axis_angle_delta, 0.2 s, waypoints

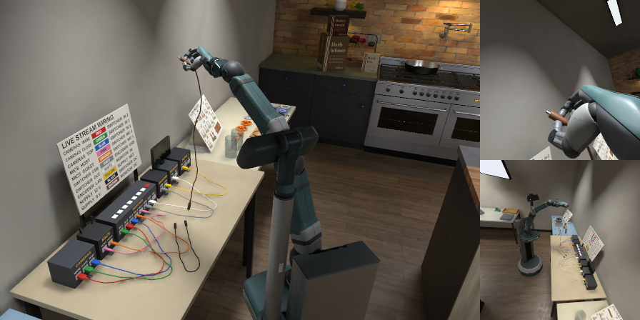R 614 287 1669, 54 74 -39, 80 -31 52, 1, tips 19 34 106, 19 56 108, 6 45 63. Base. Camera -801 566 2043, 83 -30 -48, -33 -94 3

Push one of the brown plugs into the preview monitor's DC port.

position: 0.0 0.0 0.2; rotation: 0.77 -0.64 -0.04 0.3; gripper: 0.0; thumb: 0.2 1.4 -0.8; index: 0.3 -1.3 -0.8; middle: 0.0 -0.1 0.1
base: -0.1 0.0 0.0
